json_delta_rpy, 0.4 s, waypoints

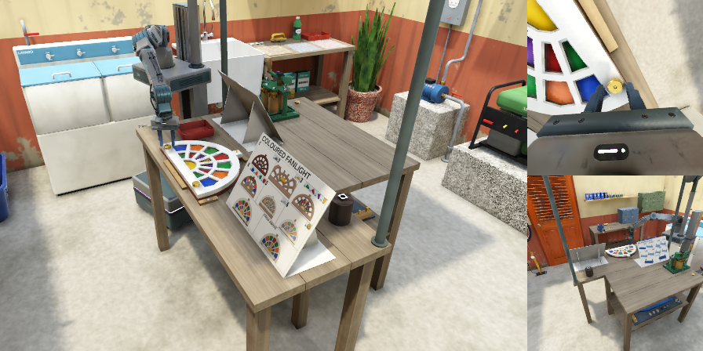R 440 582 63, 0 0 -100, 72 -69 1, 40. Base. Camera 1294 1935 870, -63 -57 -53, -68 73 3

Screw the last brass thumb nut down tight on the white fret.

{"arm": {"position": {"x": -72.8, "y": -113.2, "z": 48.6}, "rotation": {"roll": -0.4, "pitch": -0.1, "yaw": 10.2}, "grip": 0.46}}
